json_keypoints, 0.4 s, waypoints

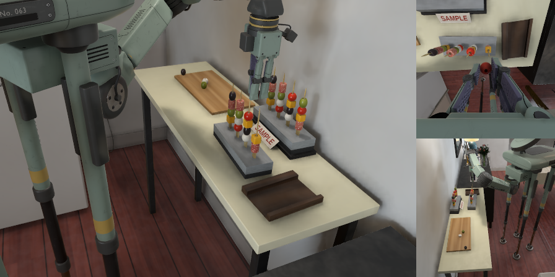R 469 -293 235, 0 1 -100, -51 -86 0, 23. Base. Camera -249 -710 598, 67 52 -53, 63 -78 4
{"arm": {"points": [469.1, -293.9, 355.3, 479.9, -274.9, 235.4, 457.9, -311.5, 235.2]}, "base": [0.0, 0.0, 0.000]}

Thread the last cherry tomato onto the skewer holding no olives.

{"arm": {"points": [468.8, -292.8, 355.5, 479.8, -275.0, 235.4, 458.2, -311.5, 235.5]}, "base": [0.2, 0.4, 0.000]}
